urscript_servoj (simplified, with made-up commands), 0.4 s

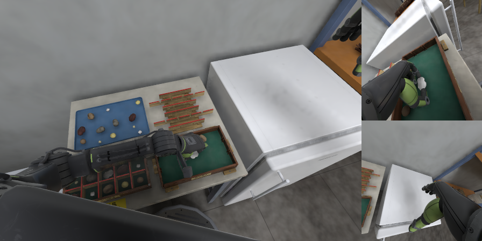R joints 94 58 -59 112 -105 98 -131, 471 -261 442, 0 0 -100, 100 0 0, 96, tips 15 -12 123, 21 106 124, 4 106 125, -13 107 122, -28 104 102. L joints 24 31 -64 110 22 -56 20, 367 17 9, 2 -1 -100, -68 73 -2, 20, tips 17 -22 107, 17 -70 108, 6 -44 67, -10 -41 60, -22 -40 54. Torso joints 463. Base. Head 12 56. Camera 92 13 659, 54 11 -83, 20 -98 0
right: servoj([1.6458, 1.0121, -1.0325, 1.9578, -1.8269, 1.7148, -2.2940])
right: rq_move(0)
right: set_thumb([0.015, -0.012, 0.123])
right: set_index([0.021, 0.106, 0.124])
right: set_middle([0.004, 0.106, 0.125])
right: set_ring([-0.013, 0.107, 0.122])
right: set_little([-0.028, 0.104, 0.102])
left: servoj([0.4201, 0.5394, -1.1129, 1.9160, 0.3885, -0.9719, 0.3551])
left: rq_move(203)
left: set_thumb([0.017, -0.022, 0.107])
left: set_index([0.017, -0.070, 0.108])
left: set_middle([0.006, -0.044, 0.067])
left: set_ring([-0.010, -0.041, 0.060])
left: set_little([-0.022, -0.040, 0.054])
set_torso([0.463])
set_base([0.000, 0.000, 0.0000])
set_head([0.2037, 0.9796])

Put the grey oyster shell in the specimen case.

right: servoj([1.6456, 1.0117, -1.0327, 1.9568, -1.8271, 1.7143, -2.2945])
left: servoj([0.4094, 0.5380, -1.1149, 1.8958, 0.3797, -0.9446, 0.3498])
left: rq_move(210)
left: set_thumb([0.016, -0.023, 0.106])
left: set_index([0.017, -0.066, 0.107])
left: set_ring([-0.010, -0.042, 0.059])
left: set_little([-0.021, -0.040, 0.054])
set_base([0.000, 0.000, -0.0005])
